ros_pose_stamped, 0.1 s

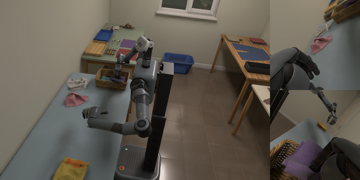R 332 -438 920, 1 31 -95, 1 95 31, 5, tips 15 30 124, 24 50 125, 6 53 125, -13 49 121. L 393 276 985, 12 -14 -98, -63 76 -19, 27, tips 17 -25 124, 25 -68 125, 6 -69 125, -15 -69 121. Base. Camera -18 1423 2098, 7 -82 -57, -98 -15 9
right_pose: {position: {x: 0.3318, y: -0.4380, z: 0.9201}, orientation: {x: 0.003, y: 0.988, z: 0.155, w: 0.005}}
right_gripper: {position: 0.0051}
right_thumb: {thumb_x: 0.0152, thumb_y: 0.0298, thumb_z: 0.1236}
right_index: {index_x: 0.0237, index_y: 0.0502, index_z: 0.1248}
right_middle: {middle_x: 0.0056, middle_y: 0.0526, middle_z: 0.1254}
right_ring: {ring_x: -0.0127, ring_y: 0.0492, ring_z: 0.1212}
left_pose: {position: {x: 0.3927, y: 0.2761, z: 0.9851}, orientation: {x: -0.338, y: 0.937, z: -0.087, w: 0.033}}
left_gripper: {position: 0.0271}
left_thumb: {thumb_x: 0.0169, thumb_y: -0.0251, thumb_z: 0.1237}
left_index: {index_x: 0.0255, index_y: -0.0684, index_z: 0.1245}
left_middle: {middle_x: 0.0056, middle_y: -0.0690, middle_z: 0.1248}
left_ring: {ring_x: -0.0145, ring_y: -0.0689, ring_z: 0.1211}
base: {forward: 0.0000, left: 0.0000, turn_left: 0.000}

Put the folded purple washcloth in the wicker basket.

right_pose: {position: {x: 0.3326, y: -0.4586, z: 0.8968}, orientation: {x: 0.004, y: 0.991, z: 0.133, w: 0.004}}
right_gripper: {position: 0.0006}
right_thumb: {thumb_x: 0.0202, thumb_y: 0.0628, thumb_z: 0.1106}
right_index: {index_x: 0.0226, index_y: 0.0308, index_z: 0.1154}
right_middle: {middle_x: 0.0056, middle_y: 0.0414, middle_z: 0.1197}
right_ring: {ring_x: -0.0121, ring_y: 0.0476, ring_z: 0.1205}
left_pose: {position: {x: 0.3928, y: 0.2764, z: 0.9849}, orientation: {x: -0.338, y: 0.937, z: -0.087, w: 0.033}}
left_gripper: {position: 0.0269}
left_thumb: {thumb_x: 0.0168, thumb_y: -0.0248, thumb_z: 0.1237}
left_index: {index_x: 0.0257, index_y: -0.0684, index_z: 0.1244}
left_middle: {middle_x: 0.0056, middle_y: -0.0689, middle_z: 0.1250}
left_ring: {ring_x: -0.0141, ring_y: -0.0690, ring_z: 0.1210}
base: {forward: -0.0001, left: 0.0000, turn_left: 0.000}
